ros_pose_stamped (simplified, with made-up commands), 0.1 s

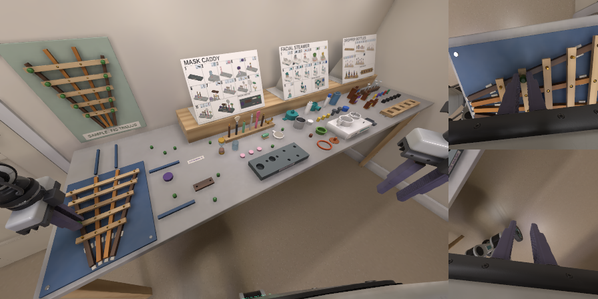R 290 -462 198, 1 0 -100, -62 -79 0, 30. L 380 434 42, 0 0 -100, 94 35 0, 14. Base. Head -7 45. Camera 151 -10 543, 70 -9 -71, -13 -99 0
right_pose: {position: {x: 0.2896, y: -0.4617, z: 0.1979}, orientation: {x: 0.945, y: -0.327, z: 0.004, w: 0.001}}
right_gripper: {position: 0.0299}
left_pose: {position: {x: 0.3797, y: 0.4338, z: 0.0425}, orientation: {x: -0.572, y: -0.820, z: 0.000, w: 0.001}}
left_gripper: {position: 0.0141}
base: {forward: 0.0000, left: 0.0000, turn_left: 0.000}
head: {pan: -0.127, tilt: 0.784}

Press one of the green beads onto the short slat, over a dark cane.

right_pose: {position: {x: 0.2895, y: -0.4618, z: 0.1978}, orientation: {x: 0.945, y: -0.327, z: 0.004, w: 0.001}}
left_pose: {position: {x: 0.3796, y: 0.4337, z: 0.0426}, orientation: {x: -0.572, y: -0.820, z: -0.001, w: 0.001}}
left_gripper: {position: 0.0301}
base: {forward: 0.0002, left: 0.0000, turn_left: 0.000}
